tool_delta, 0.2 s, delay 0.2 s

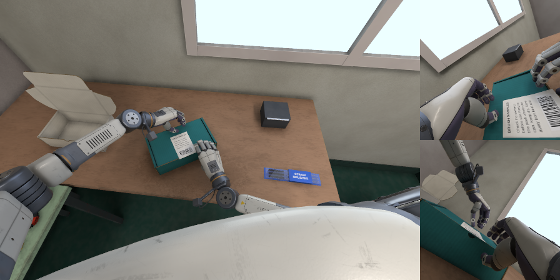R -45 642 355, -34 58 74, -25 -82 52, 40, tips 15 22 124, 21 77 125, 4 78 125, -13 72 122, -28 75 109. L -133 621 468, 33 93 14, -66 34 -67, 22, tips 16 -28 125, 21 -65 125, 4 -66 125, -12 -66 121, -27 -68 109. Base. Head -14 57. Camera 719, 0 84 54, 100 0 0

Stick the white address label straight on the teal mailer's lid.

R542503496478501500487t500504500i500492500m500492500r500495500l500495500 L499501502500500500502t498502500i500500500m500500500r500500500l500500500 B500500500
